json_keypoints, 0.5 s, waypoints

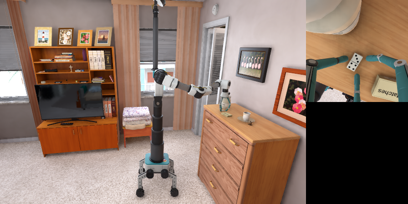R 712 -60 17, 0 0 -100, 10 -99 0, 52, tips 0 -32 199, 28 16 199, -28 16 199. Base. Camera -68 -1799 669, 1 95 -31, 100 -1 0
{"arm": {"points": [711.4, -59.6, 137.0, 708.1, -24.1, 16.8, 715.3, -95.9, 17.1], "thumb": [0.0, -32.0, 199.3], "index": [28.4, 16.3, 199.0], "middle": [-28.2, 16.5, 199.2]}, "base": [0.0, 0.0, 0.000]}

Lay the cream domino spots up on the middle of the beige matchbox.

{"arm": {"points": [712.0, -59.7, 130.6, 708.8, -24.8, 10.5, 715.9, -95.2, 10.7], "thumb": [0.0, -29.7, 199.3], "index": [26.5, 15.3, 199.0], "middle": [-26.2, 15.4, 199.2]}, "base": [0.1, 0.1, 0.000]}
